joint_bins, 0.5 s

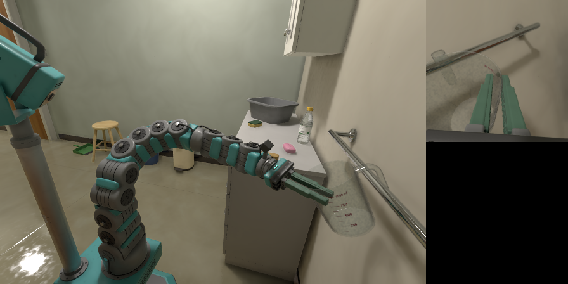R joints 92 0 -30 25 -43 9 -52, 28 -613 166, -60 -80 2, -74 54 -40, 12. Torso joints 199. Camera -379 -456 439, 89 23 -39, 26 -96 3

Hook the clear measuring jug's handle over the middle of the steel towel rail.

127 128 124 129 130 127 134 1 128
